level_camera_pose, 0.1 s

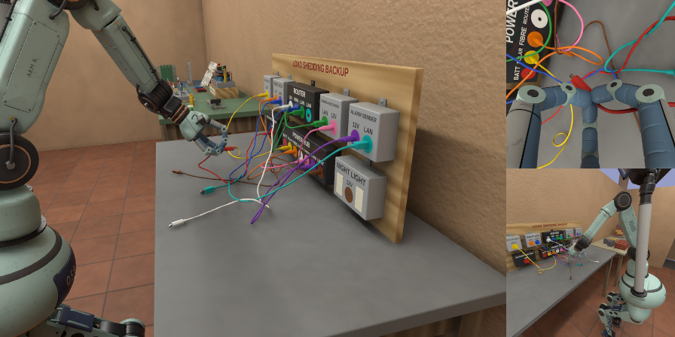R -103 318 1011, 71 70 7, -70 72 -6, 1, tips 0 -7 130, 9 3 133, -9 4 133. Base. Camera 424, -1 35 93, 100 4 0
R474579503571570507430572494001t500500500i500500500m500500500 B500500500

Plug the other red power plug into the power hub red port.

R474580516571569513432572486000t500504498i489495492m511495492
